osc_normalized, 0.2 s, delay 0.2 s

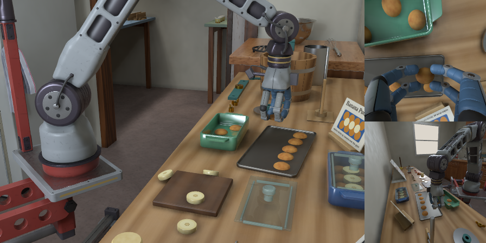R 772 -364 47, 0 0 -100, 91 41 0, 20, tips 18 -19 130, 18 17 130, -18 16 130, -18 -16 130. Base. Camera -67 -1044 422, 57 75 -34, 79 -61 -1

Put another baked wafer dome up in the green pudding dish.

[-0.261, 0.130, 0.001, -0.003, -0.006, 0.080, 0.72, 0.000, 0.000, 0.000, 0.000, 0.000, 0.000, 0.000, 0.000, 0.000, 0.000, 0.000, 0.000, 0.000, 0.000, 0.000]
